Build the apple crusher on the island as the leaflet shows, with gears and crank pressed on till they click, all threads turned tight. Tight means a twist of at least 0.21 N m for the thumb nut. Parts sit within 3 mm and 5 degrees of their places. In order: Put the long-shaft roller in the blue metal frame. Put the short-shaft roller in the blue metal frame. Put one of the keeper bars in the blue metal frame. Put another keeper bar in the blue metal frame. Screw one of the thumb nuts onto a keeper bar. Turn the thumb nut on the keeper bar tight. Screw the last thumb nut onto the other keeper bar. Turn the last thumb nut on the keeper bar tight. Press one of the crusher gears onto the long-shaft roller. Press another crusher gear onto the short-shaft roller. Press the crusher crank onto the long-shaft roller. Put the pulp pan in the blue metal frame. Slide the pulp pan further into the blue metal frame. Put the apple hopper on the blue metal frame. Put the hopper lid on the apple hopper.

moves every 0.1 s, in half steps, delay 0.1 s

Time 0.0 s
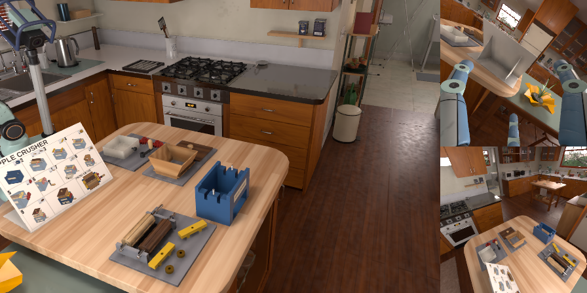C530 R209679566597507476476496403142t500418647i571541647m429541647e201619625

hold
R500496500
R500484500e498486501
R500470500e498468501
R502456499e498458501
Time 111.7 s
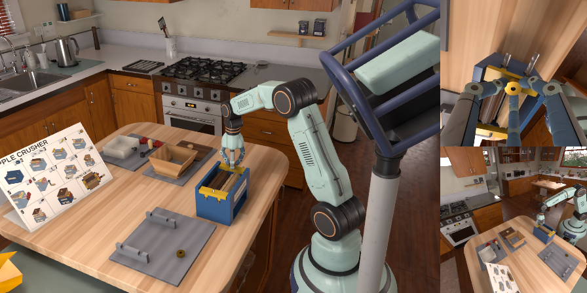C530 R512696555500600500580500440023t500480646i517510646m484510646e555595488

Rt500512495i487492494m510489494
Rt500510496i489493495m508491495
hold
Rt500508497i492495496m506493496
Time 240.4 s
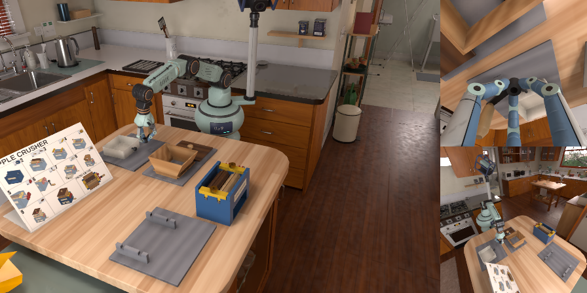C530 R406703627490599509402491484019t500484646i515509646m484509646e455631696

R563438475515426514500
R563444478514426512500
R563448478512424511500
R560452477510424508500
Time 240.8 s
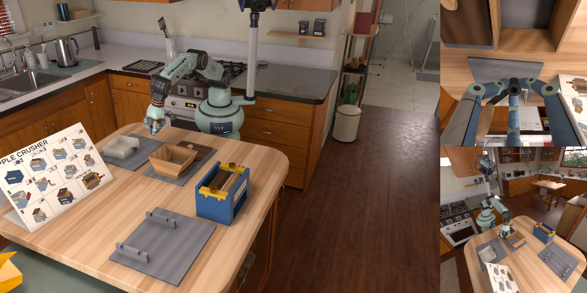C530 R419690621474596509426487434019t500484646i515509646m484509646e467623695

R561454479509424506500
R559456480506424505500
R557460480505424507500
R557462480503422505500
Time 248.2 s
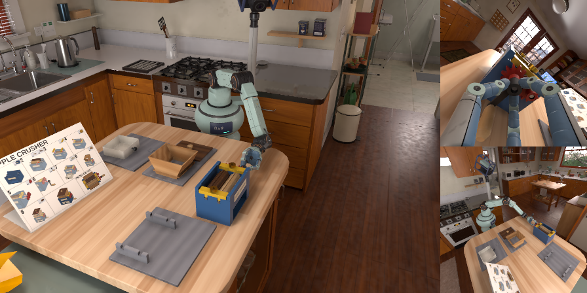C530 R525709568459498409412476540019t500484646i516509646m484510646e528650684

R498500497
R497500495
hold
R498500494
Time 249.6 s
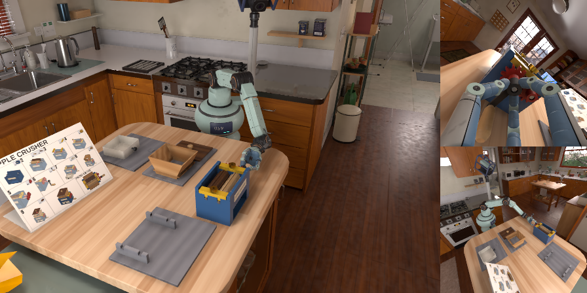C530 R525709567459498409412476540019t500484646i516509646m484509646e527650683

hold
R501502502
R502502503
R503502505
hold
R503502505
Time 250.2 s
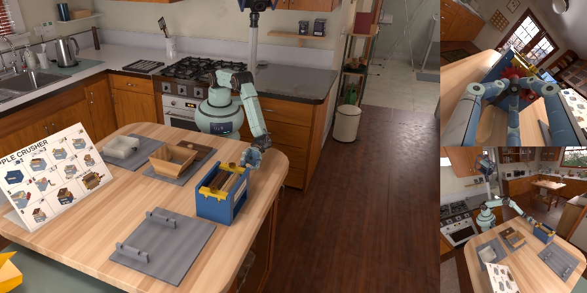C530 R525709568459498409412476540019t500484646i516509646m484509646e528650684

hold
hold
R500500500
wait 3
Rt501512495i483490490m514491492
R502500503t500505498i492496496m506496497
R503502505t500499500i501500500m499500500
Rt500497500i502501500m498502500
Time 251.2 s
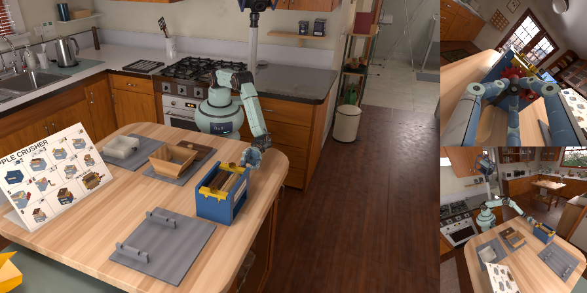C530 R525709568459498409412476540020t500483646i516509647m484509646e528650684

Rt500496500i504502500m496502500
Rt500485500i512507499m487507500
Rt500482500i518511499m485508501
Rt500485500i513508500
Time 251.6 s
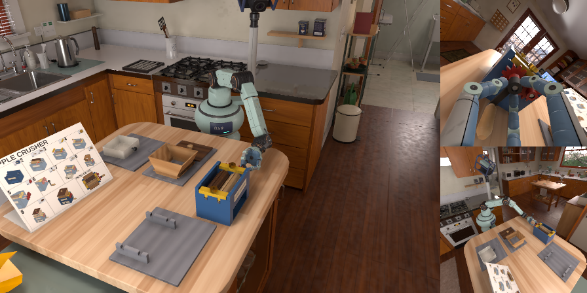C530 R525710568459498409412476540031t500477646i521512647m479512646e528650684

Ri506504500
hold
Rm499501500
R504500509
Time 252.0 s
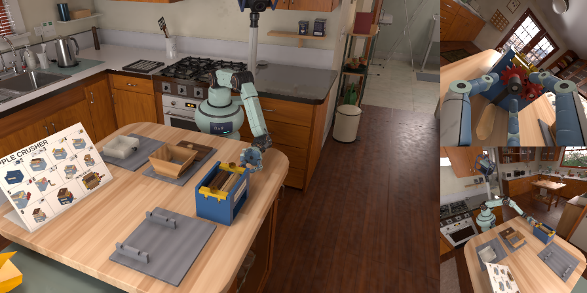C530 R525710568459498409412476540060t500462646i533519647m467518647e528650684

R507500520
R512500528
R517500535
R519490548498502497500
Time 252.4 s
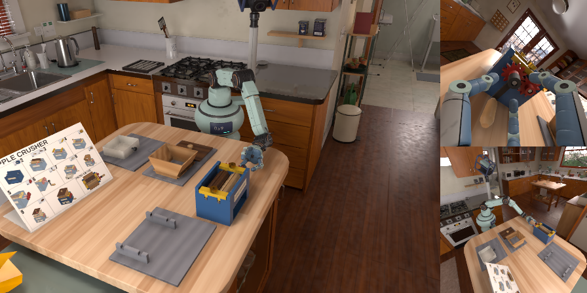C530 R527710573459498409412476540060t500462646i533519647m467519647e529647685

R516480557497504492500
R496464547493512480500
R468454525490520465500
R446456513489528449500
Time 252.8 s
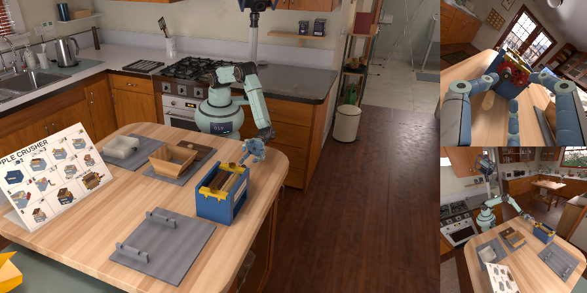C530 R528704583454500411412487546060t500462646i533519647m467519647e532639689

R436464513486532439500
R434470514487534433500
R434478514489534432500
R437482515489534432500
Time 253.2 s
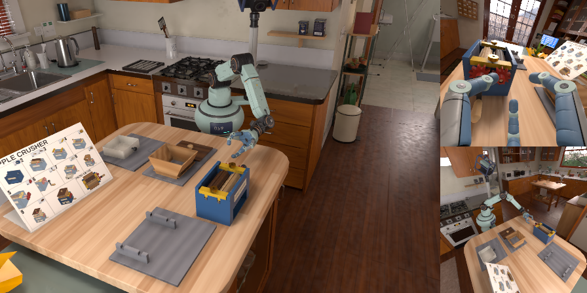C530 R512697587437520425433534566060t500462646i533519647m467519647e526626694

R437486515489536432500
R440488515490536434500
R440488515489538432500
R440490515490540434500
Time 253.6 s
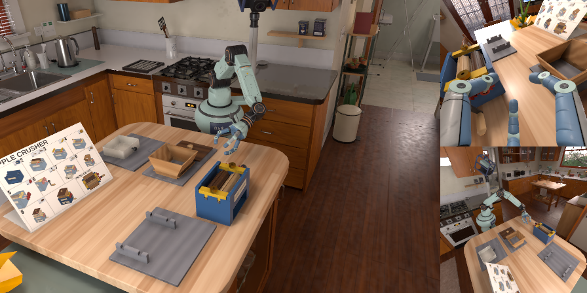C530 R499695591435547440479564574060t500462646i533519647m467519647e517616698

R442492514490540436500
R442494514488544438500
R441496517486546439500
R441496517486546442500
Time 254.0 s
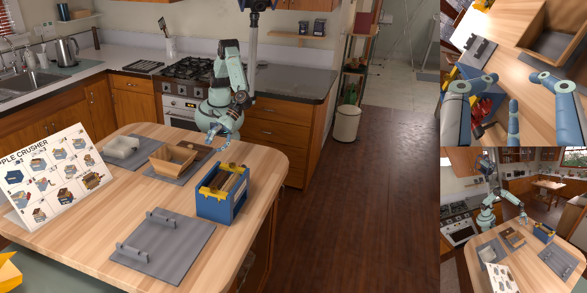C530 R488694594444568452527569567060t500462646i533519647m467519647e510612700

R441496517486550442500
R439498518485554444500
R439500518485556447500
R442500519486556452500
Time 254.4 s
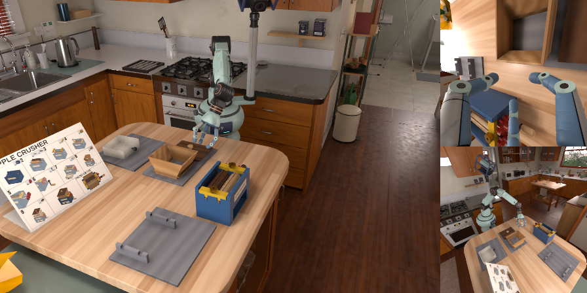C530 R474694598462585462579551534060t500462646i533519647m467519647e497607703

R441500520483560455500
R439502521484564460500
R440502523485566464500
R440502523484568467500
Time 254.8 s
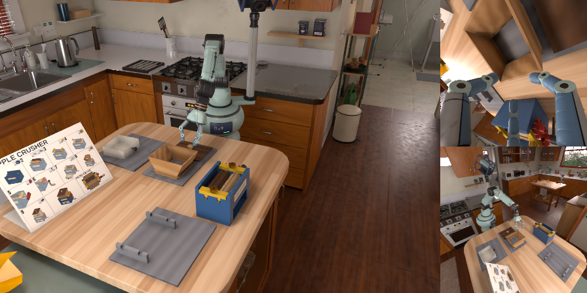C530 R462694602472590466596527492060t500462646i533519647m467519647e491606704

R440502523485570472500
R439504521485572479500
R440504523486572483500
R441506524487574485500
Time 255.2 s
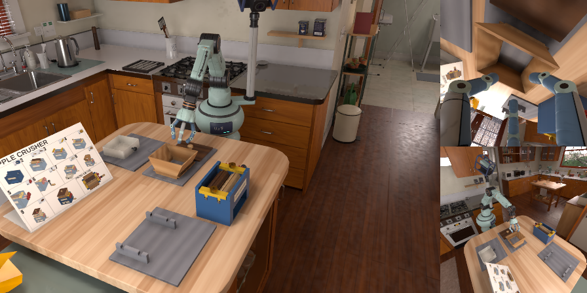C530 R449695607472591470581506442060t500462646i533519647m467519647e486605706

R440504523486576488500
R440506523487576492500
R443506523488576496500
R443506523487576499500
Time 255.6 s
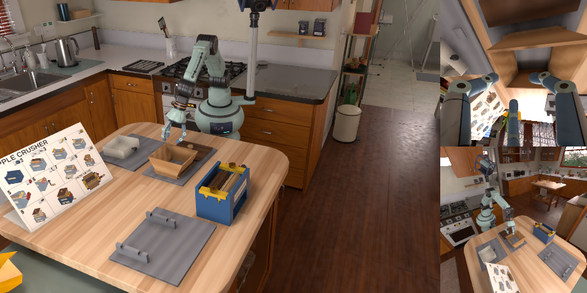C530 R436696613465591479537493407060t500462646i533519647m467519647e482607705

R441508524487576499500
R440508523488576501500
R440508523487578502500
R441508524485578503500
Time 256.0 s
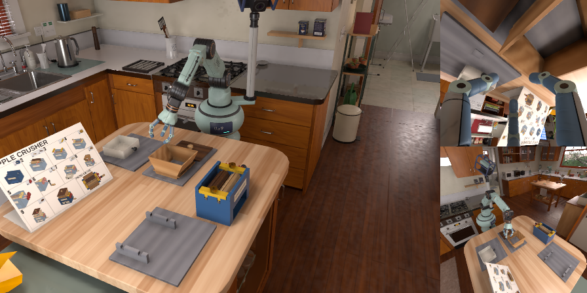C530 R423697619456590493481484403060t500462646i533519647m467519647e478611702

R441508527485576503500
R438510526485576503500
R436512528482576503500
R436512528480574502500
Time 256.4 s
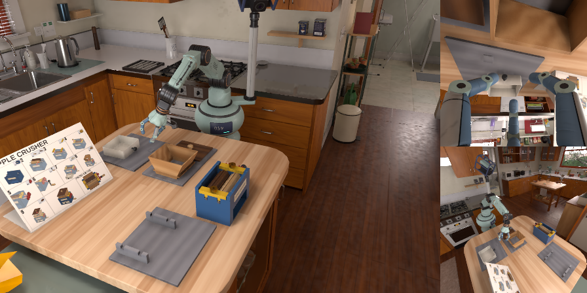C530 R410699625455589509433473431060t500462646i533519647m467519647e472618697

R436512530478574501500
R436512530474574498500
R434514532472572498500
R437516532471568496500
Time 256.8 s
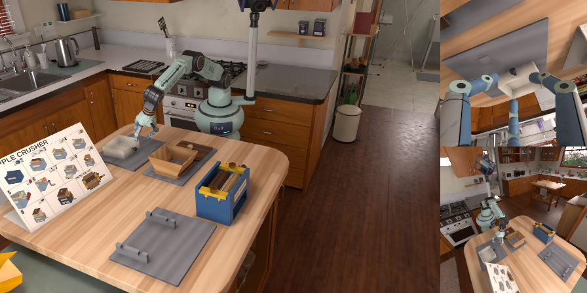C530 R396702632463591516408465483060t500462646i533519647m467519647e462625696

R443518530472562495500
R451518524475552496500
R464518518480536497500
R481512511489520498500
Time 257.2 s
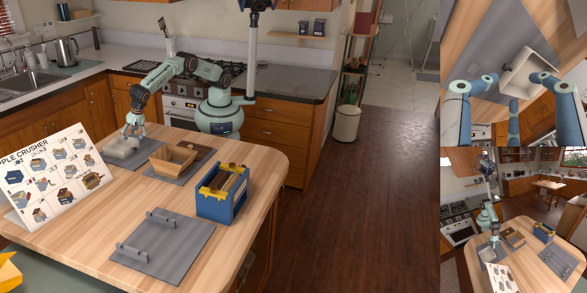C530 R384707638472595511410470532060t500462646i533519647m467519647e452628700

R495504503497508500500
hold
hold
hold
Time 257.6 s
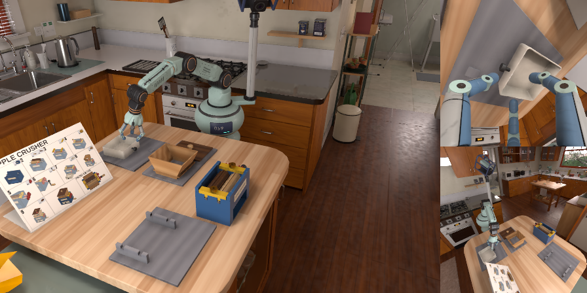C530 R384707638473596511411471536060t500462646i533519647m467519647e451628700

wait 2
R497522502500498500500
R494544502
R494554502
R496550501
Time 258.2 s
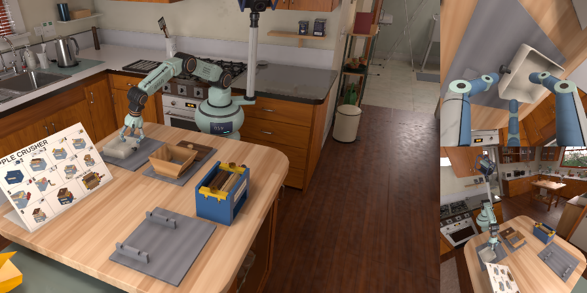C530 R383713639473596511411471535060t500462646i533519647m467519647e450631699

R498540501
R501528502
R500518500
R500516500
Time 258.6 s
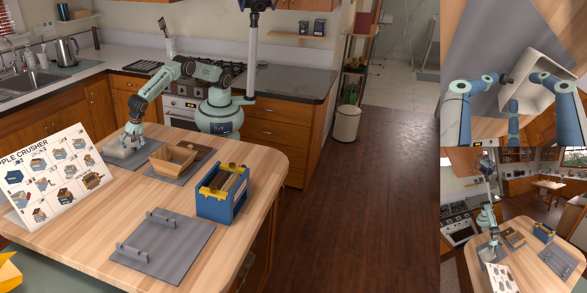C530 R383720639473596511411471535060t500462646i533519647m467519647e450633699

R500510500
hold
hold
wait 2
Rt500504502i496498501m504498501
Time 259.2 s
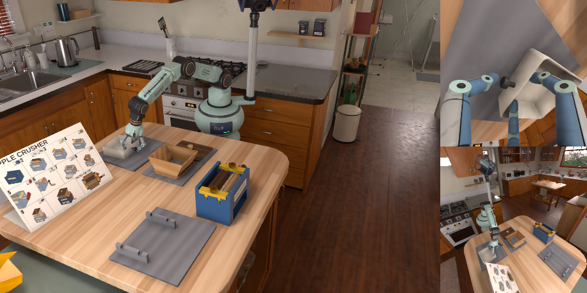C530 R383723639473596511411471535060t500462646i533519647m467519647e449634698

hold
Rt500504502i496498501m504498501
Rt500504502i495497500m505497500
Rt500505502i495497500m506497500
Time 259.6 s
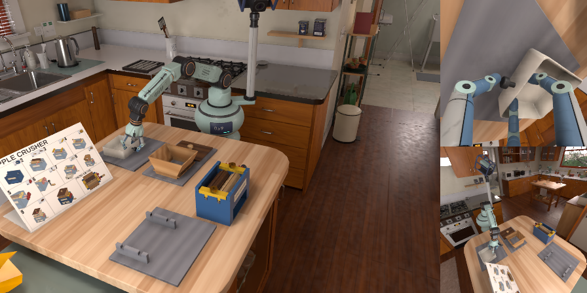C530 R383723639473596511411471535050t500467649i529517647m471517648e449634698

Rt500506501i495497500m506496500
Rt500509499i495497499m506496499
Rt500511498i494496499m506496498
Ri494495499m507494497
Ri495494499m507493497
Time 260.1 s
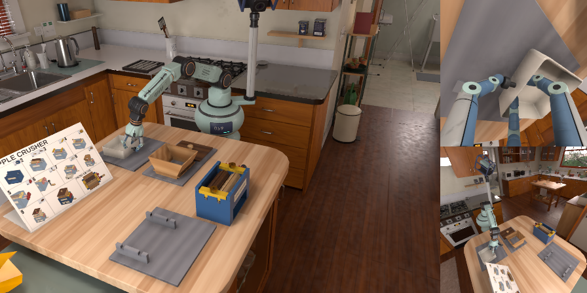C530 R383723639473596511411471535040t500472650i524516648m477515648e449634698

Ri495492498m506491497
Ri495490497m505490497
R500498500i495489497m505490497
R500492500
R500482500
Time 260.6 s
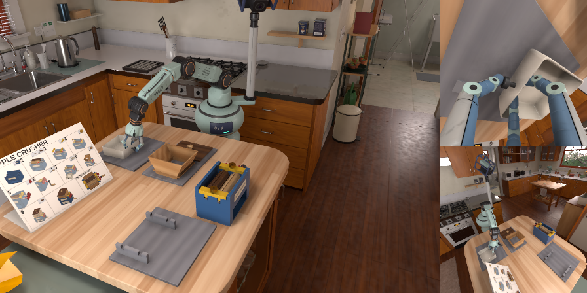C530 R383722639473596511411471535039t500470651i523513648m477513647e449634698

R500474500
R502468499
R507452500501498502500
R520436501501496502500
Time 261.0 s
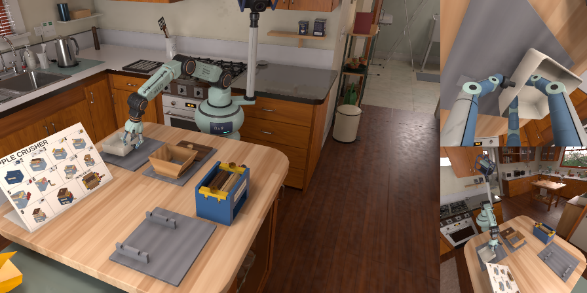C530 R383715639473596511411471534039t500470651i523513648m477513647e450630700

R551426503501492502500
R583426503500488500500
R607434506500486500500
R617450511501484502500
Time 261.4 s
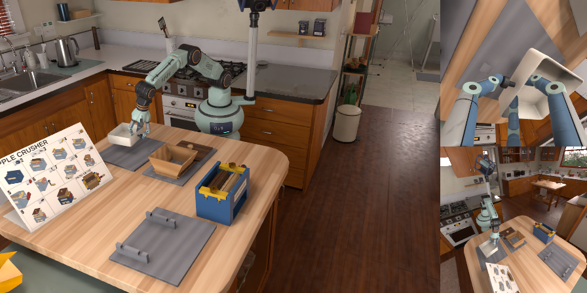C530 R396702639472596509409471528039t500470651i523512648m477513647e458619703

R624460513501482502500
R628468515502482499500
R627474518502480499500
R627478521502480499500
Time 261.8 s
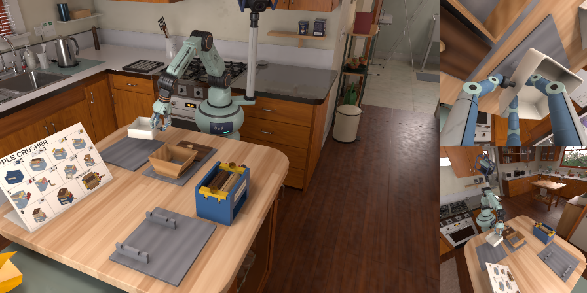C530 R422694642471596505406470516039t500470651i523512648m477513647e474603712

R628482525502480499500
R624486528500480500500
R624488530500480500500
R623490533502480499500
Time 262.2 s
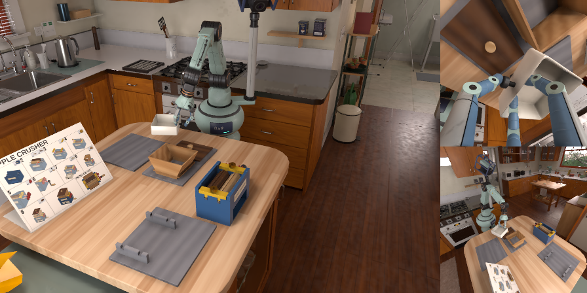C530 R450690647470595500405470501039t500470651i523512648m477513647e487593722

R625492535502480499500
R624496538502480499500
R622500541502478499500
R621502544502478499500
